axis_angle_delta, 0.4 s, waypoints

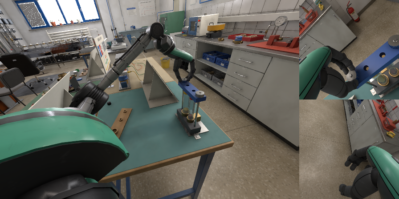R 521 -301 339, -1 0 -100, 87 50 -1, 41, tips 15 19 124, 24 75 125, 6 74 125, -10 40 66, -21 39 59. L 530 334 221, 3 -3 -100, -80 59 -4, 19, tips 18 -30 124, 24 -64 126, 5 -63 126, -10 -43 56, -22 -42 51. Base. Head 49 29. Camera 129 69 446, 49 66 -57, 75 -66 -12

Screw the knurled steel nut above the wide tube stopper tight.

right position: 0.0 -0.1 0.0; gripper: 4.1; thumb: 0.0 0.0 0.0; index: 0.0 0.1 0.0; middle: 0.0 0.0 0.0; ring: 0.0 0.0 -0.1; little: 0.0 -0.1 -0.1
left position: 0.0 -0.1 0.1; rotation: 0.07 0.05 -1.00 0.5; gripper: 2.4; thumb: 0.1 0.2 0.0; index: 0.0 -0.4 0.0; middle: 0.0 -0.2 0.0; ring: 0.0 0.0 0.0; little: 0.0 0.0 0.0
base: 0.0 0.0 0.0
